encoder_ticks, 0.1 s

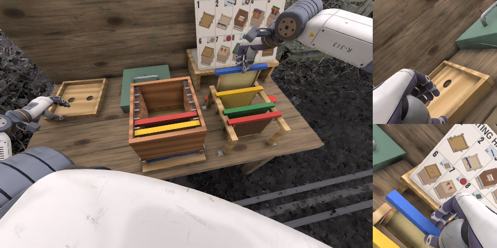R joints 100 26 -95 83 -95 55 -157, 649 -29 234, 0 0 -100, 79 61 0, 15, tips 15 31 125, 21 61 126, 4 60 125, -13 56 122, -28 56 109. L joints -33 35 63 93 87 -54 -46, 318 682 67, 42 7 -90, -89 -14 -43, 37, tips 15 -21 125, 21 -72 125, 4 -73 125, -12 -73 122, -28 -75 110. Torso joints 654. Base. Head 19 57. Camera 117 22 572, 52 17 -84, 32 -95 0
3183,2348,963,2990,968,2678,260,15,15,31,125,21,61,126,4,60,125,-13,56,122,-28,56,109,1672,2442,2765,3112,3035,1437,1524,37,15,-21,125,21,-72,125,4,-73,125,-12,-73,122,-28,-75,110,654,0,0,2048,2260,2695

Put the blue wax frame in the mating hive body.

3235,2336,999,2961,1023,2743,231,0,17,52,118,20,48,122,4,56,123,-12,52,121,-28,55,109,1672,2442,2765,3112,3034,1437,1524,37,15,-21,124,21,-72,125,4,-72,125,-12,-73,122,-28,-75,110,654,0,0,2048,2260,2695
